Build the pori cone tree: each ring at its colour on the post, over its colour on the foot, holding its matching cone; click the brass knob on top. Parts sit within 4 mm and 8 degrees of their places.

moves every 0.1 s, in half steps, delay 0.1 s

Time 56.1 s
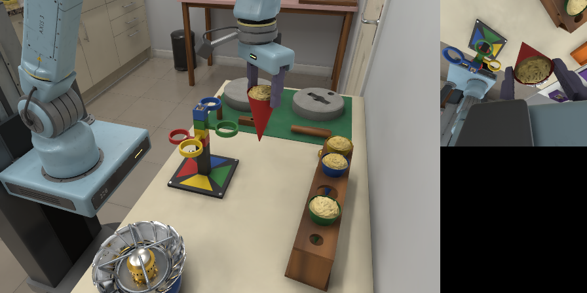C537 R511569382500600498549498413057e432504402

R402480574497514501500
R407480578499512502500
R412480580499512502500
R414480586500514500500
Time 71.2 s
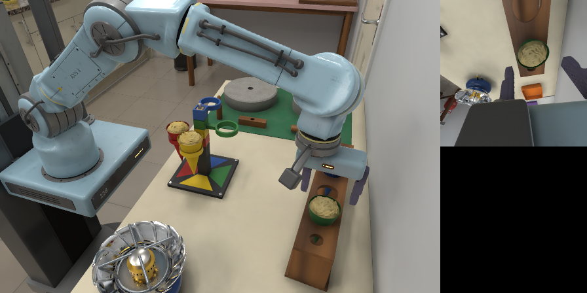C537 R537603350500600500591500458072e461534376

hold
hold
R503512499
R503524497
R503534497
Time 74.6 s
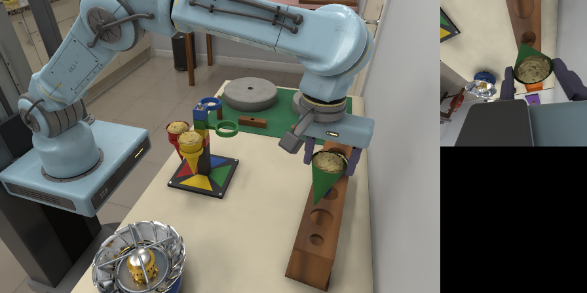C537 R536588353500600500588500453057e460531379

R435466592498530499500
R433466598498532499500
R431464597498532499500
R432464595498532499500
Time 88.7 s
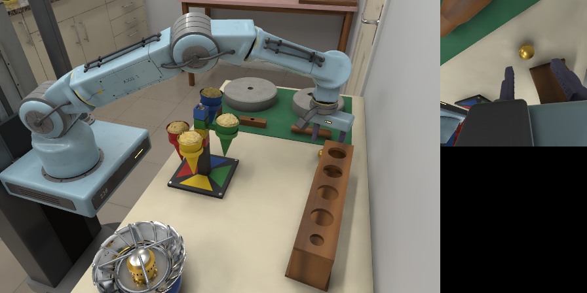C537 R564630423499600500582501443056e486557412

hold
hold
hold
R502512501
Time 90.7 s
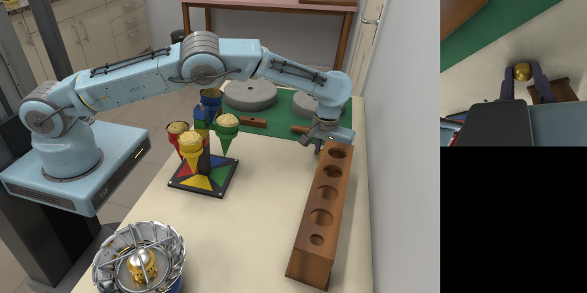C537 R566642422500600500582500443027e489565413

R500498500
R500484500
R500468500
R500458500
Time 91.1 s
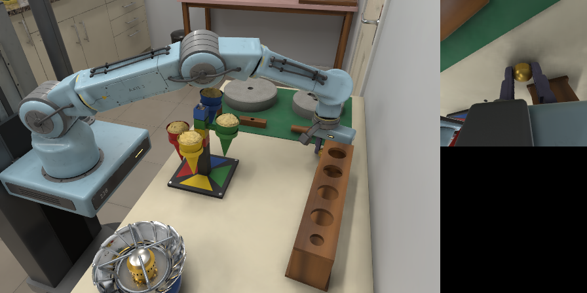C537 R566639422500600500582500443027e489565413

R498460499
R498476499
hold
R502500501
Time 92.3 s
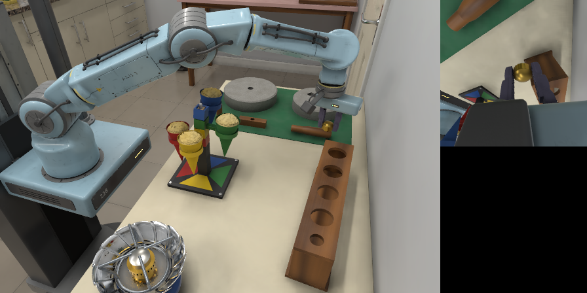C537 R564614422501600500582500443027e484553413

R417420485499500502500e427392472
R409446484
R401458482
R388456482
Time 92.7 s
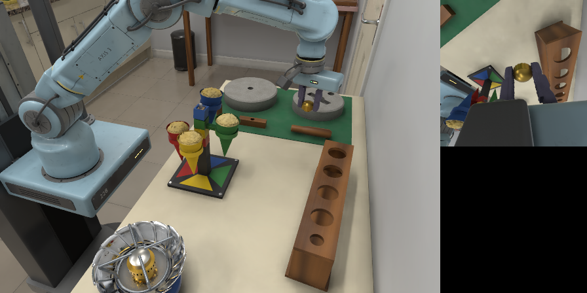C537 R546599419500600500582500443027e469531408

R380454480
R380456480501500503500
R378454479
R379454478
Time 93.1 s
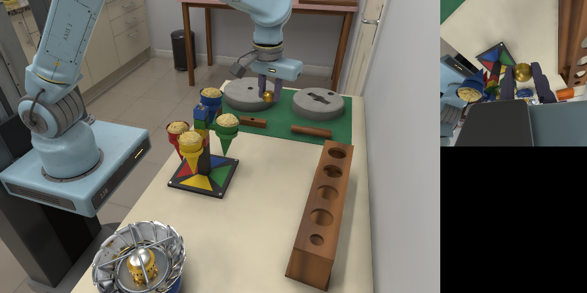C537 R521589414500600500583500443027e447512406

R378456479
R378456479
R388470482
R408494486
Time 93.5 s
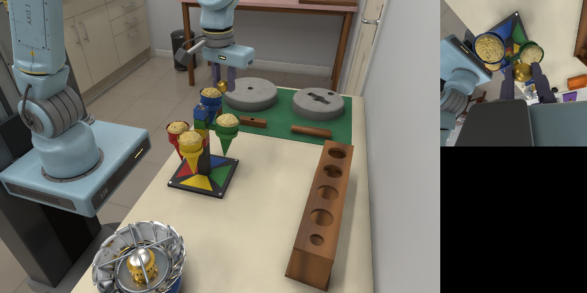C537 R494579409500600500583500444027e421499409

R441514491
R474524495
R496522498
R503512499
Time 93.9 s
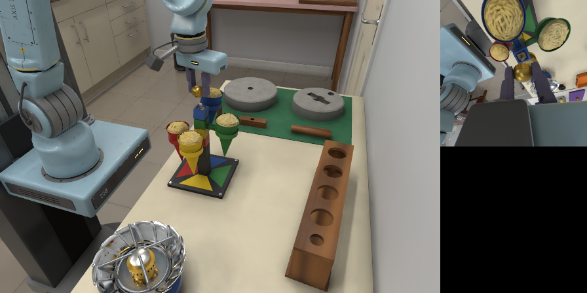C537 R484583407499600500583501444027e410496413

R500504500
R500502500
hold
hold
R501508498
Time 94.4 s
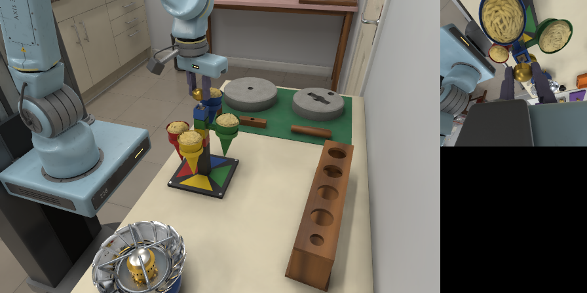C537 R484584407499600500583501444027e410496412

R503518499
R503520499
R500516500
R500514500501500498500
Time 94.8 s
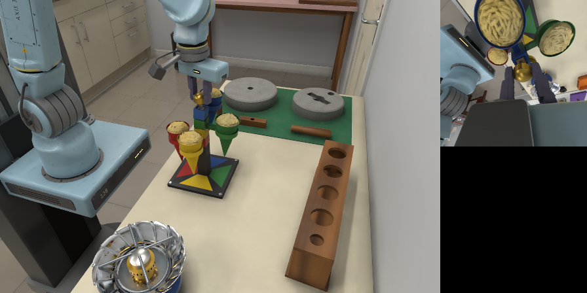C537 R484587407499600500583501444027e412497412

R500514500
R500510500
R500506500500500500510
R500506500500500500506
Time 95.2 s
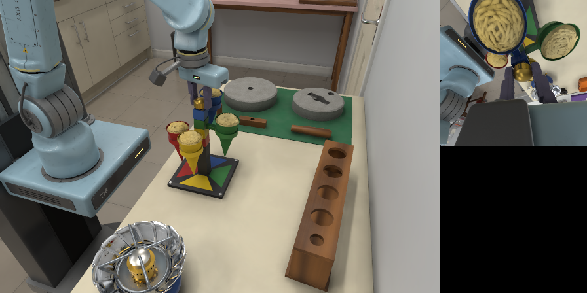C537 R484589407500600501583501444027e413497411

hold
hold
R500498500500500500506
R497500501
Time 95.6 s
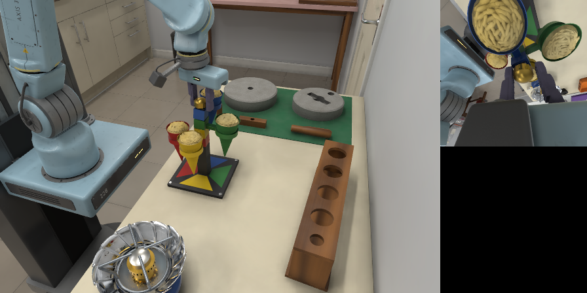C537 R484590407500600501583501444033e414497411

R497500503
hold
hold
hold
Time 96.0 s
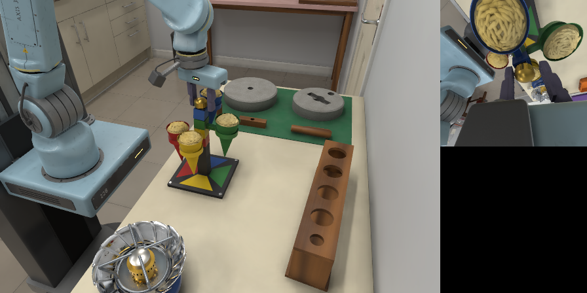C537 R484590408499600500583501444039e413497411

R500488500
R500476500
R503468497
R508466492498500499461
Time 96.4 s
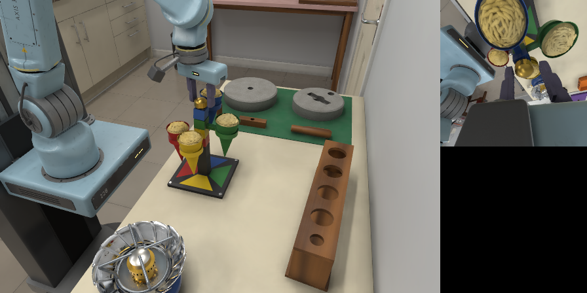C537 R484587408500600500583501444039e412497412

R514478488
R515492489
R512502492
hold
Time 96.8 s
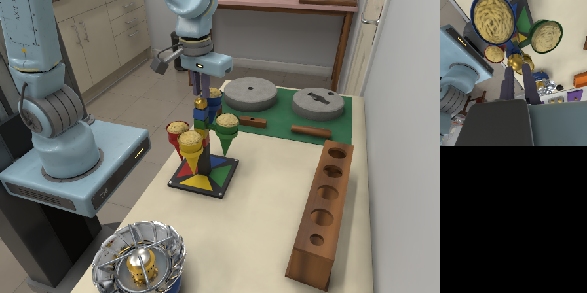C537 R487583405500600500583500444006e412497412

R498506499
R500512500
R500518500
R500520500
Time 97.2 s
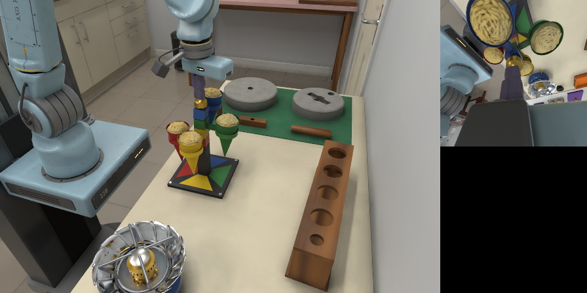C537 R487584405500600500583500444000e413497411

R500526500
R497532501
R495534502
R492534503
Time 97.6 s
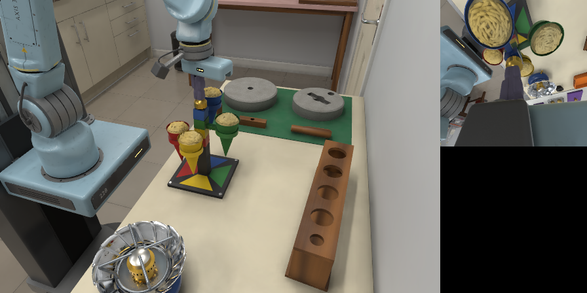C537 R487585405501600499583499444000e413497411

R491536505
R491538505
hold
R495538502
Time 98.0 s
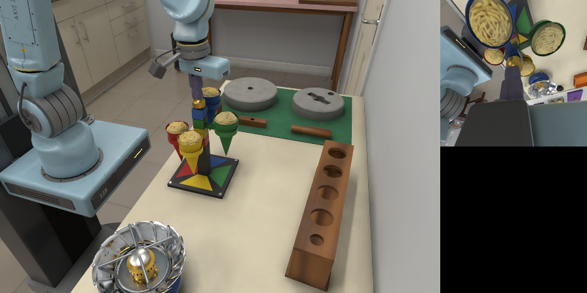C537 R485585406502600499583498444000e412497412

hold
hold
R498530499
R501524498
R501516498
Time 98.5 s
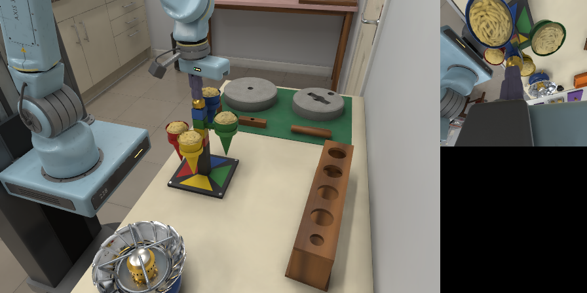C537 R485585406501600499583498444000e411497412

R501510498
R503504499
R501496498
R500476500
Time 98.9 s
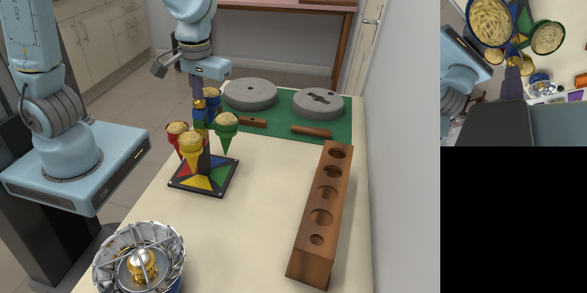C537 R486585406500600500583500444000e412497411

R499454497500500500540
R493430491500500500540
R488416482500500500540
R485428483500500500540
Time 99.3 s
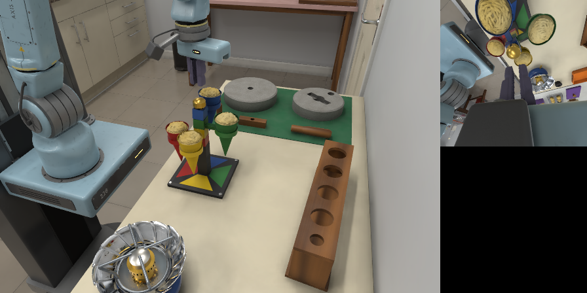C537 R485573404500600500582500443015e408496413

R488452486500500500540
R495478491500500500536
hold
hold
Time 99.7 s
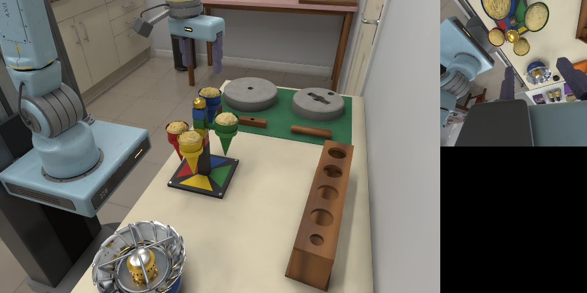C537 R483563402500600500582499443071e403495415

hold
hold
R500500500
hold
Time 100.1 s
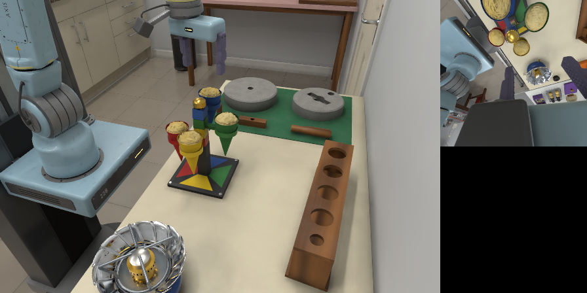C537 R483564402500600500582500443072e404495415

hold
hold
hold
hold
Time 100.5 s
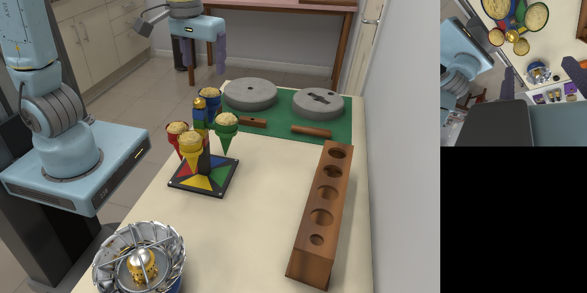C537 R483564401500600500582500443072e403495415

done
